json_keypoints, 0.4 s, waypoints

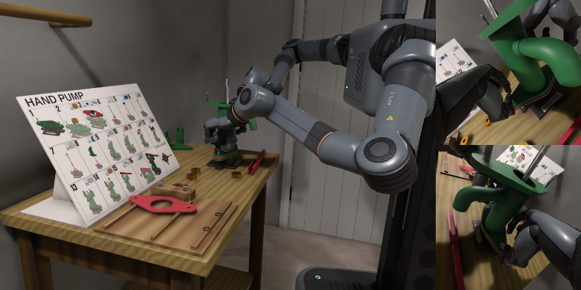R 490 -54 74, -4 11 -99, 84 54 2, 14, tips 17 25 108, 26 67 109, 6 44 75, -13 40 67. L 523 76 59, 14 -20 -97, -87 44 -22, 2, tips 17 -31 108, 25 -56 109, 6 -45 64, -14 -43 56. Base. Camera 395 1016 326, 13 -96 -26, -99 -14 1
{"right": {"points": [494.6, -66.3, 193.4, 475.8, -62.8, 73.7, 504.2, -44.6, 74.6], "thumb": [16.8, 25.2, 108.1], "index": [25.8, 67.1, 108.5], "middle": [5.6, 43.7, 74.8], "ring": [-13.1, 39.8, 66.6]}, "left": {"points": [505.6, 100.4, 175.7, 512.8, 81.2, 56.9, 532.3, 71.2, 61.9], "thumb": [17.2, -31.5, 107.7], "index": [24.8, -56.0, 108.8], "middle": [5.6, -44.9, 63.5], "ring": [-13.6, -43.0, 56.2]}, "base": [0.0, 0.0, 0.000]}

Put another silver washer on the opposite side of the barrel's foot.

{"right": {"points": [494.8, -66.7, 193.2, 476.0, -63.1, 73.6, 504.2, -45.0, 74.4], "thumb": [16.9, 25.6, 108.1], "index": [26.0, 67.2, 108.5], "middle": [5.6, 43.8, 74.8], "ring": [-13.3, 39.9, 66.1]}, "left": {"points": [509.4, 98.3, 174.2, 513.0, 81.2, 55.1, 530.4, 72.1, 58.6], "thumb": [18.4, -37.9, 105.1], "index": [24.9, -51.0, 105.7], "middle": [5.6, -44.9, 63.4], "ring": [-13.4, -42.6, 56.5]}}
